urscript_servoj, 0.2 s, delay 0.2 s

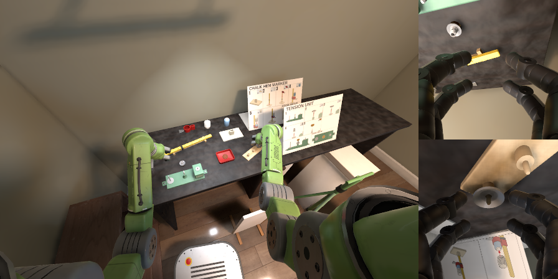R joints 21 16 23 59 24 -83 -66, 651 -411 42, 45 -17 -88, 35 94 0, 44, tips 18 -30 147, 18 30 146, -18 30 146, -18 -30 146. L joints -4 -14 52 90 48 -132 -41, 536 165 182, 40 -2 -92, 6 100 0, 36, tips 18 26 147, 18 -26 147, -18 -26 147, -18 26 146. Torso joints 729. Base. Head -8 50. Camera 110 -12 781, 64 -9 -77, -14 -99 0
servoj([0.3590, 0.2821, 0.4005, 1.0338, 0.4159, -1.4418, -1.1581]) # right
rq_move(166) # right
set_thumb([0.018, -0.030, 0.147]) # right
set_index([0.018, 0.030, 0.146]) # right
set_middle([-0.018, 0.030, 0.146]) # right
set_ring([-0.018, -0.030, 0.146]) # right
servoj([-0.0736, -0.2376, 0.9019, 1.5782, 0.8404, -2.3062, -0.7184]) # left
rq_move(181) # left
set_thumb([0.018, 0.026, 0.147]) # left
set_index([0.018, -0.026, 0.147]) # left
set_middle([-0.018, -0.026, 0.147]) # left
set_ring([-0.018, 0.026, 0.146]) # left
set_torso([0.729])
set_base([0.000, 0.000, 0.0000])
set_head([-0.1405, 0.8716])

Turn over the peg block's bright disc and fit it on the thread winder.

servoj([0.3574, 0.2817, 0.4006, 1.0340, 0.4151, -1.4416, -1.1567]) # right
rq_move(193) # right
set_thumb([0.018, -0.023, 0.147]) # right
set_index([0.018, 0.023, 0.146]) # right
set_middle([-0.018, 0.023, 0.146]) # right
set_ring([-0.018, -0.023, 0.146]) # right
rq_move(166) # left
set_thumb([0.018, 0.030, 0.147]) # left
set_index([0.018, -0.030, 0.147]) # left
set_middle([-0.018, -0.029, 0.147]) # left
set_ring([-0.018, 0.030, 0.146]) # left
set_base([0.000, 0.000, -0.0001])
